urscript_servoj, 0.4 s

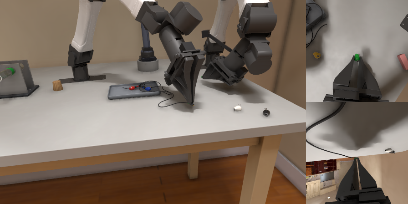R joints 43 30 97 8 113 20, 480 15 834, 74 15 -65, -21 98 -2, 5. L joints 13 34 95 78 66 35, 299 150 835, -49 -30 -82, -48 88 -4, 15. Camera 945 -182 1047, -90 19 -40, 22 97 -4
servoj([0.7441, 0.5303, 1.6935, 0.1354, 1.9719, 0.3530]) # right
rq_move(238) # right
servoj([0.2256, 0.6013, 1.6524, 1.3560, 1.1520, 0.6113]) # left
rq_move(203) # left

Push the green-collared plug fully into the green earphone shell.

servoj([0.8413, 0.2258, 2.0385, 0.0331, 1.9877, 0.2630]) # right
rq_move(255) # right
servoj([0.2932, 0.4555, 1.7372, 1.1771, 1.0319, 0.8083]) # left
rq_move(237) # left
